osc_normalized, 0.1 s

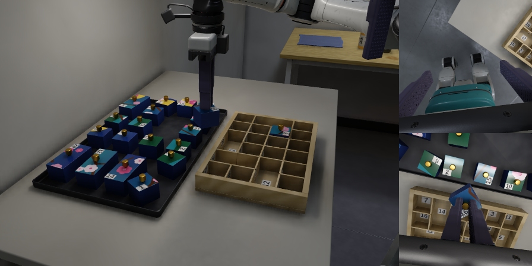R 363 -503 147, 0 -1 -100, -61 -79 1, 12. L 301 -53 362, 0 0 -100, 0 -100 0, 128. Base. Camera 670 203 484, -33 -81 -48, -92 38 -1

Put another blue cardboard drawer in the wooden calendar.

[-0.012, 0.147, -0.001, -0.002, -0.001, -0.172, 0.99, 0.000, 0.000, 0.000, 0.000, 0.000, 0.000, -1.00, 0.000, 0.000, 0.000]
